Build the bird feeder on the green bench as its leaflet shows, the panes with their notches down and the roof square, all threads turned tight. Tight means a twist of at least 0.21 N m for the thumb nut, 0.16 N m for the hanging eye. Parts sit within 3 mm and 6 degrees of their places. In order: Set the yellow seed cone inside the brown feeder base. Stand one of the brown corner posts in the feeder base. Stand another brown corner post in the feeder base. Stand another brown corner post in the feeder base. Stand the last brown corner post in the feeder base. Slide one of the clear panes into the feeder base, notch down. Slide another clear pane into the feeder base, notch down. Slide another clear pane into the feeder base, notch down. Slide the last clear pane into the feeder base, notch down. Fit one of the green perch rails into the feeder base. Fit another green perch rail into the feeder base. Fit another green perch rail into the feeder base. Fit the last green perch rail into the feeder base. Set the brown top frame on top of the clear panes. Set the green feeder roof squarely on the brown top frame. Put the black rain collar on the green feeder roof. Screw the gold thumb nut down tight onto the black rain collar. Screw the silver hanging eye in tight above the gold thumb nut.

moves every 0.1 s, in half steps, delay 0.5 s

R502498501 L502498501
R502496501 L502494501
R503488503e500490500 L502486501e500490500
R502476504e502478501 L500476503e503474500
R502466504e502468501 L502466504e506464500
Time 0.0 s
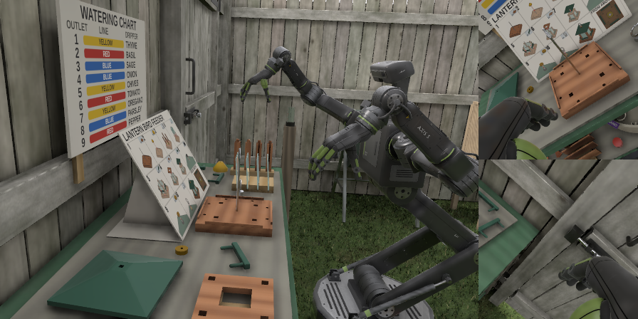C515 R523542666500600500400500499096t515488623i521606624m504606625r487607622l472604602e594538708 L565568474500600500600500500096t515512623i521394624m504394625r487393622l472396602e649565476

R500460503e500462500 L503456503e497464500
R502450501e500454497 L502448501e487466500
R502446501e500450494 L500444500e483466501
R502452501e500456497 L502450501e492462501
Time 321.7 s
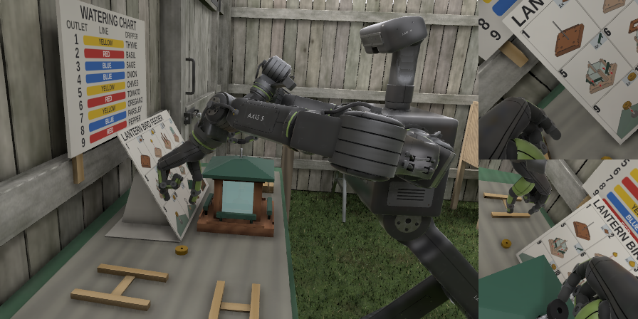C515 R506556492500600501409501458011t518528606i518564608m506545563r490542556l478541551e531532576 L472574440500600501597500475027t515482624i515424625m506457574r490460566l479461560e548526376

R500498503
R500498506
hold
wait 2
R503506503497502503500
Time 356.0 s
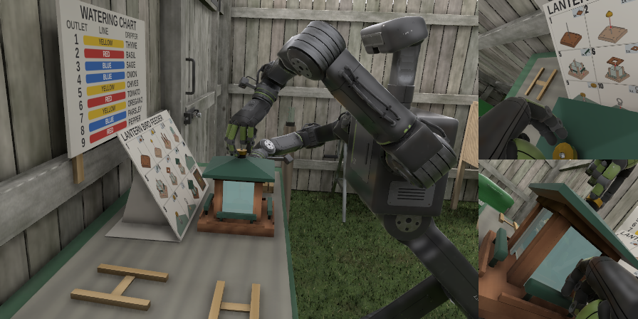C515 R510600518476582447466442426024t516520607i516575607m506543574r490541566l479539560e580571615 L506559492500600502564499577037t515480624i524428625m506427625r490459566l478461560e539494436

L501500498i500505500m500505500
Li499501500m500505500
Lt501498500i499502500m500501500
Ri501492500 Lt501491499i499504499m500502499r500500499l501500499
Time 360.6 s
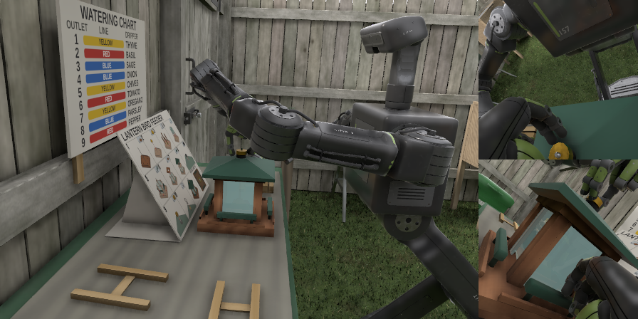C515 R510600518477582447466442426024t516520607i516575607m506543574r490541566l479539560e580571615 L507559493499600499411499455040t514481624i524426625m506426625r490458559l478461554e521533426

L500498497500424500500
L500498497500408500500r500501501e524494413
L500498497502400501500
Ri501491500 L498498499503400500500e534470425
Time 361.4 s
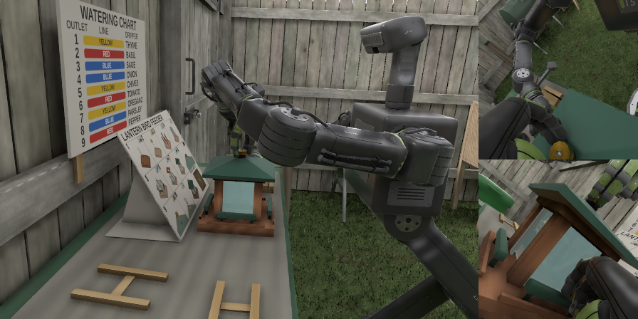C515 R510600518476582447466442426024t516520607i516575608m506543574r490541566l479539560e580571615 L507559493500600498465498406038t514480624i523427625m506427625r490460566l478461559e526531407

L500498500502408501500
L500498500501408498500
L498500499501406498500e512434551
Ri501492500 L498500499500402500500
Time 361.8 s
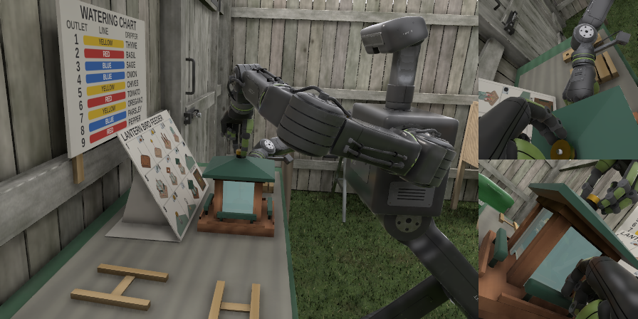C515 R510600518476582447466442426024t516520607i516575608m506543574r490541566l479539560e580571615 L507559493501600499537498407038t514480624i523427625m506427625r490460566l478461559e533520397

L500498500500398500500
L499498502501398498500e504452595
L500500500500398497500
L501500498498400499500
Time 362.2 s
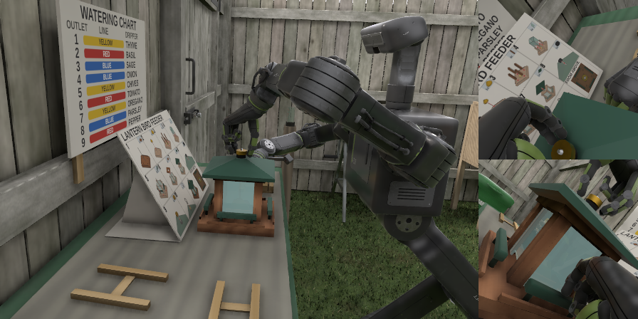C515 R510600518476582447466442426024t516520607i516575608m506543574r490541566l479539560e580571615 L507559492501600500583499444038t514480624i523427625m506427625r490460566l478461559e536510400

L501500498498400499500e504484595
L501498498500398497500t501498500i500504500m500503500
L501498498501400498500t501496500i500505500m500505500
Ri501492499 L501502498501402498500i500505500m500505500e468548557
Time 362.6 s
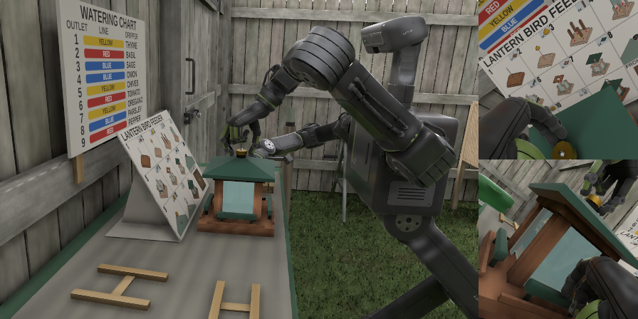C515 R510600518476582447466442426024t516520607i516575608m506543574r490541566l479539560e580571615 L506559493501600502599499516038t514480624i523427625m506427625r490460566l478461559e538497417

L501502498498416499500t500497500i500505500m500505500
L500502497500434497500t500500501i500505500m500505500
Ri501491500 L500498497500462500500t500502500i500505500m500505500
L500500497500486500500i500505500m500505500
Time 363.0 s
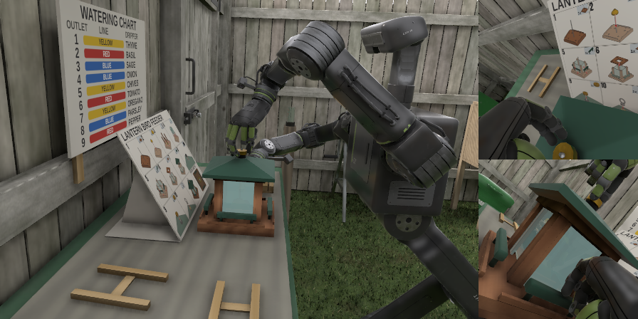C515 R510600518476582447466442426025t516520607i516575608m506543574r490541566l479539560e580571615 L507559492499600502553499585033t515478624i523430625m506429625r490460566l478461559e538495440

Li500501500m500505500
Lm500505500
Lt501494500i500504499m500502499
L500500500500502500500t501488498i499507498m500504497r500500498l501499498
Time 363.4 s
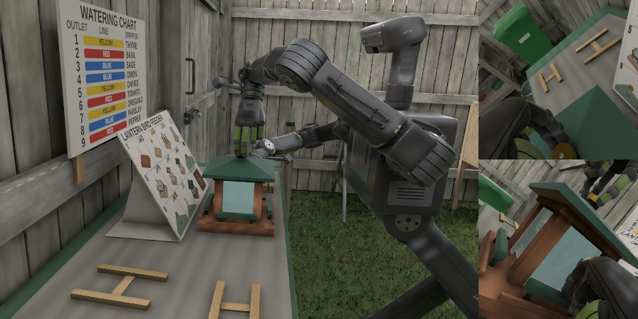C515 R510601518477582447466442426025t516520607i516575607m506543574r490541566l479539560e580571615 L507559492499600501508499600027t515477625i524435626m506435625r490460566l478461559e534501446

L500500500500520500500t502482496i499510497m500507496r500500497
Ri501491501 L500500500500542500500t501485496i498509497r500500497l501500497e497500479
L498500499500568500500t500490498i499507498m500505498r500500497l501500498e509480468
L498500499500588500500t500489498i498508498m499506498r500500497l500500498e524460455
L500498500500598500500t500490498m499505498r500500497l500500498
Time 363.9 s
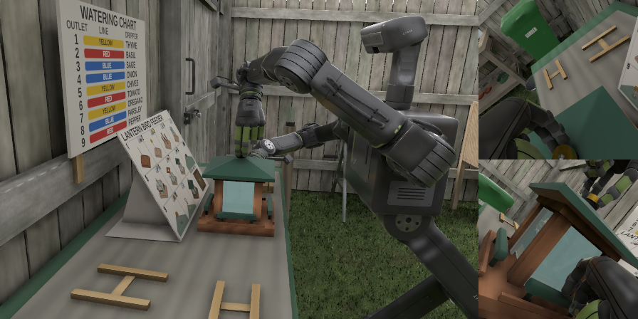C515 R510600518477582447466442426025t516519607i516575607m506543574r490541566l479539560e580571615 L507559492499600501505499600024t515477624i524438626m506439625r490460566l478461559e534502447

L500500500500600500500t500489498r500499497l500500498e508488425
L500500500500600500500t499488497i499510497m500506498r500499497l500499498e494510414
L500500500500600500500t499486496i499511496m500507497l500499498
L501502498501600498500t499485496r500499498l500499498
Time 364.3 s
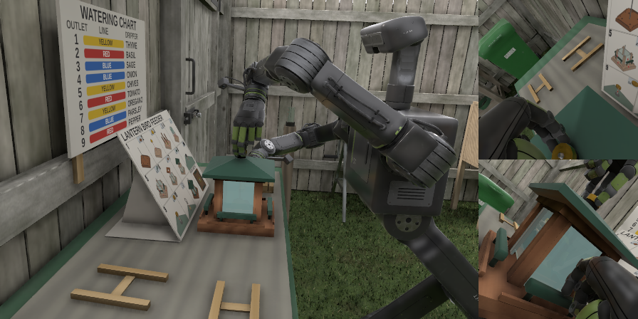C515 R510600518476582447466442426024t516519607i516575607m506543574r490541566l479539560e580571615 L506560492500600501542499591022t515476624i524438626m507439625r490460562l479460556e536497440

L503500500501600498500
L503500500500600500500r500499499l500499499e500548409
Ri501491500 L503502497502600501500
L503500497501600498500
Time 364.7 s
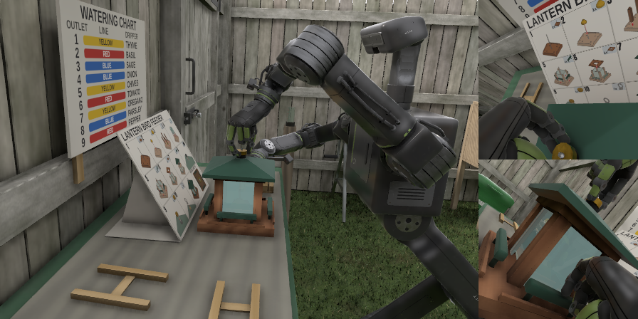C515 R510600518476582447466442426025t516519607i516575608m506543574r490541566l479539560e580571615 L506559493500600500593499537022t516475624i524437626m506439625r490459558l478460553e536499423

L503500497501598498500t500487497m500508497r500499499e494560451
L503502497501592498500
L503502497501588498500e487548487
L504502495501590498500
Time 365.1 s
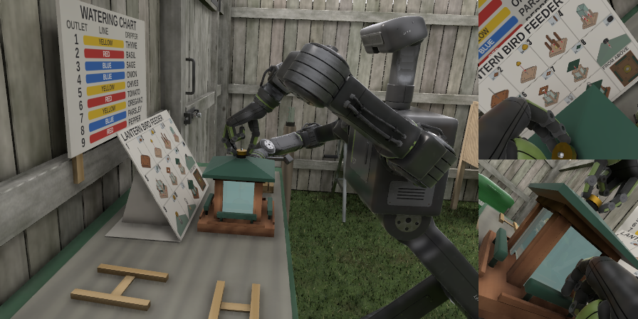C515 R510600518477582447466442426024t516519607i516575608m506543574r490541566l479539560e580571615 L506559493501600500596499473022t515475624i525438626m506438625r490458557l478459551e535506409

L502502494498596499500
L502502494498600499500
L502502494500600497500e466536560
L502502494500600497500
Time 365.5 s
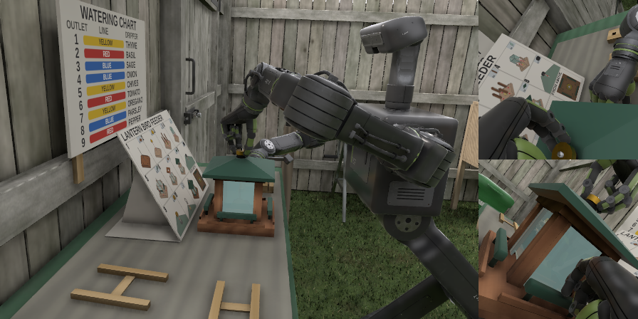C515 R510600518476582447466442426024t516519607i516575608m506543574r490541566l479539560e580571615 L506559493500600499547499412022t515474624i525437626m506438625r490457556l478458551e533520398

L502502494498602499500
L501502493498592499500e479506581
Ri501491499 L501500493498576499500
L501500493498550499500
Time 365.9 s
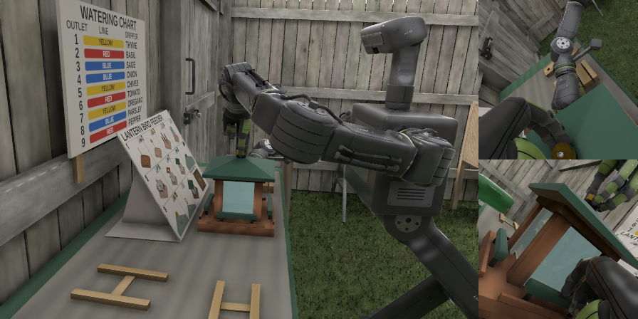C515 R510600518476582447466442426025t516519607i516575608m506543574r490541566l479539560e580571615 L507559494499600499486499401022t515474624i525437626m506438625r490457556l478458551e528529403

L500500494497524497500
L500500494
Lt503486497i497511497
hold
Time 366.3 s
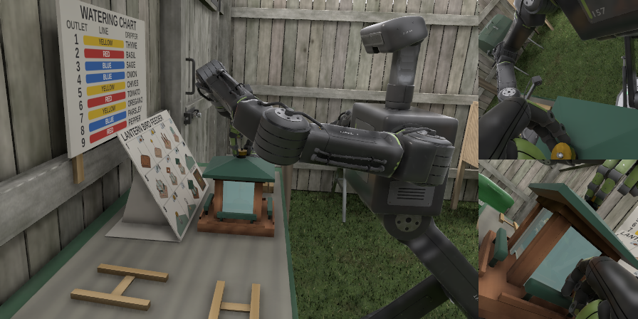C515 R510600518476582447466442426025t516519607i516575608m506543574r490541566l479539560e580571615 L507560493499600500424499435022t514474624i525438625m506438625r490457556l478458551e522533419

Lt501492498i499506498m500505498
Lt500499500i501501500m500501500
Lt500502500i501498500m500498500
Ri501491500 Lt500504500i500496500m500496500
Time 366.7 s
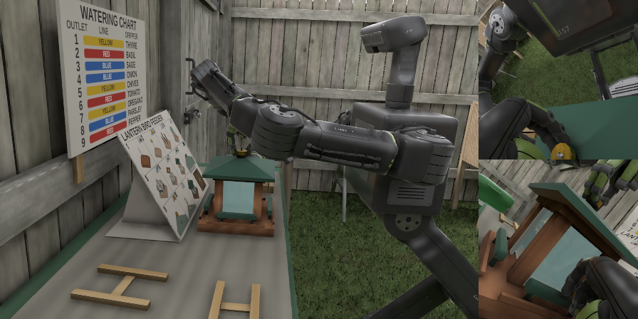C515 R510600518476582447466442426025t516519607i516575607m506543574r490541566l479539560e580571615 L507559493500600500411499455022t514475624i524438626m506438625r490457556l478458551e521533426

Lt501507500i500489500m500490500r500501502l500501501
Lt501504500i499490499m500490499r500501504l501502503
Lt501500500i499494499l501503504
Li499499500m500498500r500501506l501501505
Lm500501500
Lr500501505l500500503
Ri501491501 L501498498500490500500m500501500r500500502
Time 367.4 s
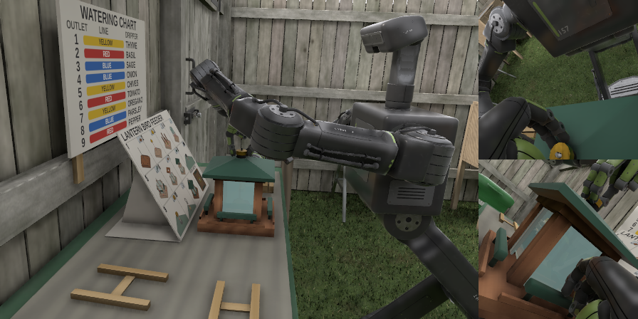C515 R510600518477582447466442426024t516519607i516575607m506543574r490541566l479539560e580571615 L507560493500600499411499455036t514481624i525430626m506430626r490458557l478459552e521533426

L501498498500468500500r500500502l500500502
L500500497500442500500
L497500497502420501500e517492423
L497498497502404501500
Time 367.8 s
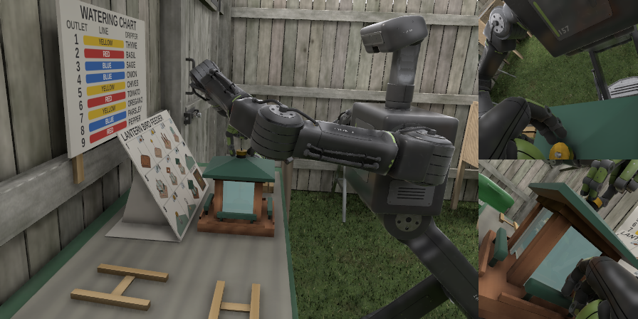C515 R510600518477582447466442426025t516519607i516575607m506543574r490541566l479539560e580571615 L507560493500600499411499455038t514480624i524427625m506426625r490459563l479461557e521533426

L500498497500400500500
L501498498501398498500
L500498500503400500500e537454440
Ri501491500 L498498499502402501500
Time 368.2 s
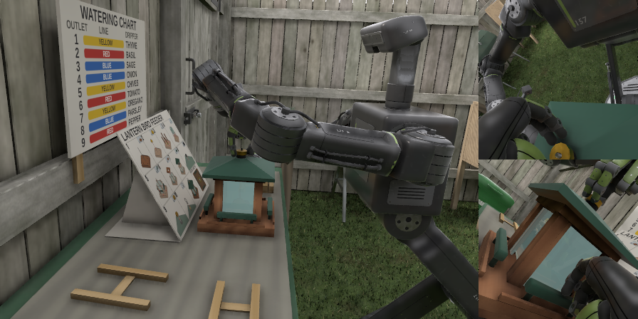C515 R510600518476582447466442426025t516519607i516575608m506543574r490541566l479539560e580571615 L507560493500600498429499429038t515480624i524427626m506427625r490460566l478461559e523532415

L498496499502406501500e538426480
L500498500503408500500
L500498500501408498500
L500498500501408498500
